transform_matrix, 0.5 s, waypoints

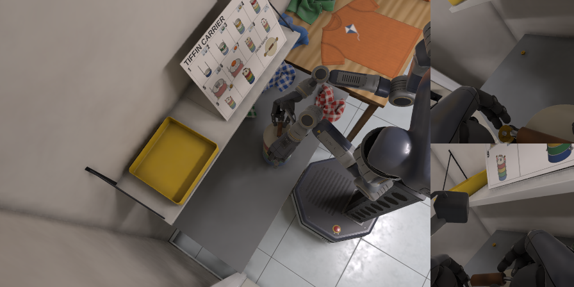R 404 106 301, -31 85 -44, 94 34 1, 9, tips 15 30 124, 15 64 125, 6 43 74, -10 40 66, -21 39 60. L 356 198 256, 0 0 -100, -35 -94 0, 27, tips 15 -25 125, 24 -68 126, 6 -68 125, -10 -40 65, -21 -39 59. Base. Camera 207 579 1484, 29 -21 -93, -82 -55 -13
right matrix: -0.154 0.939 -0.306 0.404 0.409 0.343 0.846 0.106 0.899 0.005 -0.437 0.301; gripper: 0.009; thumb: 0.015 0.030 0.124; index: 0.015 0.064 0.125; middle: 0.006 0.043 0.074; ring: -0.010 0.040 0.066; little: -0.021 0.039 0.060
left matrix: 0.937 -0.349 0.000 0.356 -0.349 -0.937 0.002 0.198 -0.001 -0.002 -1.000 0.256; gripper: 0.027; thumb: 0.015 -0.025 0.125; index: 0.024 -0.068 0.126; middle: 0.006 -0.068 0.125; ring: -0.010 -0.040 0.065; little: -0.021 -0.039 0.059
base: 0.000 0.000 0.000

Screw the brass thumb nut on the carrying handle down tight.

right matrix: -0.154 0.940 -0.305 0.404 0.412 0.342 0.845 0.107 0.898 0.005 -0.440 0.301; gripper: 0.007; thumb: 0.015 0.031 0.124; index: 0.016 0.064 0.126; little: -0.021 0.039 0.059
left matrix: 0.939 -0.344 -0.004 0.355 -0.344 -0.939 -0.004 0.197 -0.002 0.005 -1.000 0.256; gripper: 0.016; thumb: 0.015 -0.031 0.125; index: 0.024 -0.061 0.126; middle: 0.006 -0.063 0.125; little: -0.021 -0.040 0.059
